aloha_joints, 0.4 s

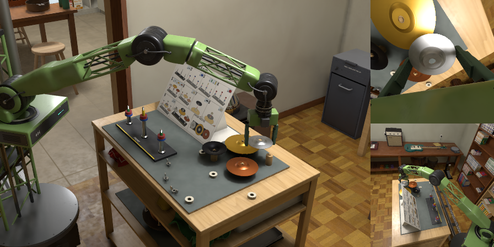R joints -2 62 49 -1 68 -109, 1138 33 863, 0 -1 -100, 94 35 0, 100. Torso joints 573. Base. Camera 1218 -1476 1805, -22 84 -50, 97 25 0
[-0.032, 1.090, 0.858, -0.009, 1.194, -1.894, 0.97, 0.573, 0.000, 0.000, 0.000]

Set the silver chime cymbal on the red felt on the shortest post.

[-0.056, 0.905, 1.203, -0.021, 1.045, -1.656, 0.88, 0.573, 0.000, 0.000, 0.000]
